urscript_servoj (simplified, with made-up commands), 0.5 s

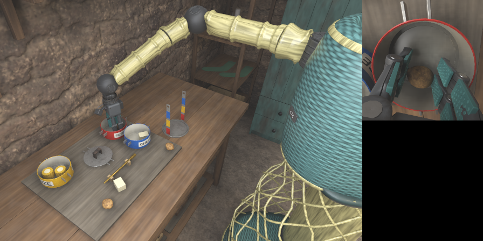R joints 94 34 59 76 101 64 1, 875 -241 49, -2 -1 -100, 62 -79 0, 42. Torso joints 753. Base. Camera 534 633 824, 2 -77 -63, -100 -6 4
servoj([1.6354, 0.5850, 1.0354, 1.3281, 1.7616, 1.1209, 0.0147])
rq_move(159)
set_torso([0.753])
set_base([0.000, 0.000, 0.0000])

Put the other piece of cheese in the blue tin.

servoj([1.6342, 0.5851, 1.0347, 1.3296, 1.7609, 1.1190, 0.0161])
rq_move(125)
set_base([0.000, 0.000, 0.0002])
